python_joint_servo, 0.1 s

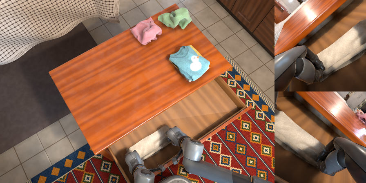R joints -15 26 -40 102 -14 -51 48, 397 -158 681, -8 -2 -100, 100 3 -8, 0, tips 15 47 121, 24 55 124, 6 56 125, -13 50 121. L joints 57 35 -120 101 5 -63 129, 397 47 683, -8 0 -100, -100 -3 8, 0, tips 15 -47 120, 24 -56 125, 6 -56 124, -13 -51 121. Torso joints 694. Base. Camera 324 74 1834, 32 -17 -93, -50 -87 -1
right.servo_j([-0.255, 0.447, -0.693, 1.786, -0.253, -0.892, 0.841])
right.gripper.move(0.000)
right.move_thumb(0.015, 0.047, 0.121)
right.move_index(0.024, 0.055, 0.124)
right.move_middle(0.006, 0.056, 0.125)
right.move_ring(-0.013, 0.050, 0.121)
left.servo_j([0.987, 0.603, -2.090, 1.770, 0.095, -1.108, 2.255])
left.gripper.move(0.000)
left.move_thumb(0.015, -0.047, 0.120)
left.move_index(0.024, -0.056, 0.125)
left.move_middle(0.006, -0.056, 0.124)
left.move_ring(-0.013, -0.051, 0.121)
torso.move(0.694)
base.move(0.000, 0.000, 0.000)

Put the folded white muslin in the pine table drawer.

right.servo_j([-0.252, 0.447, -0.693, 1.785, -0.245, -0.894, 0.838])
right.move_thumb(0.021, 0.067, 0.110)
right.move_index(0.023, 0.039, 0.117)
right.move_middle(0.006, 0.047, 0.120)
right.move_ring(-0.013, 0.051, 0.121)
left.servo_j([0.986, 0.603, -2.090, 1.768, 0.095, -1.107, 2.255])
left.move_thumb(0.021, -0.067, 0.110)
left.move_index(0.023, -0.039, 0.117)
left.move_middle(0.006, -0.048, 0.120)
